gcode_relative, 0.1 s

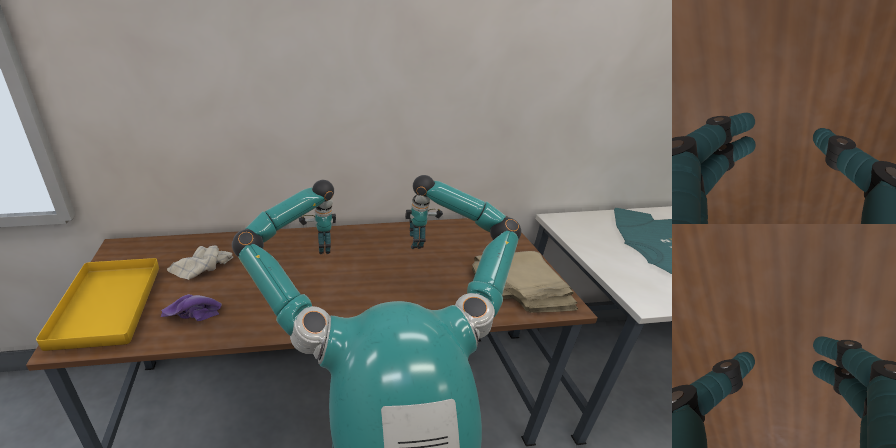R 516 -176 1005, 14 0 -99, -99 4 -14, 50, tips 0 -34 145, 12 33 147, -12 33 147. L 523 156 1005, 15 -1 -99, 99 -3 15, 49, tips 0 34 145, 12 -33 146, -12 -32 146. Base. Camera -769 270 1877, 85 -10 -52, -12 -99 0

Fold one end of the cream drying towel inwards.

T1 G91 G1 X0.0 Y0.0 Z0.0 A0.0 B0.0 C0.0 S49.7
M100 (base) 1.0 17.9 -0.1
